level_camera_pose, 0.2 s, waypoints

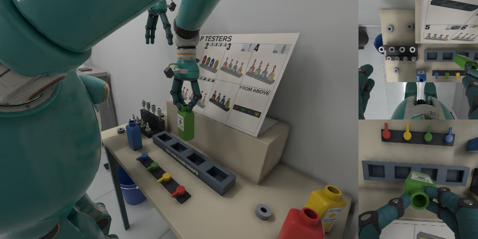R 22 203 516, 0 100 -1, -74 1 68, 17, tips 0 -18 145, 12 17 147, -12 16 146. L -78 8 715, 0 100 0, 62 0 -79, 126, tips 0 75 145, 12 -74 147, -12 -74 147. Base. Camera 427, 0 44 90, 100 0 0
R505551379500600499426501568017t500500500i500500500m500500500 L480502429500600500562500421126t500500500i500500500m500500500 B500500500

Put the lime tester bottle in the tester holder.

R501557387500600499421501561002t500512496i500490497m500491497
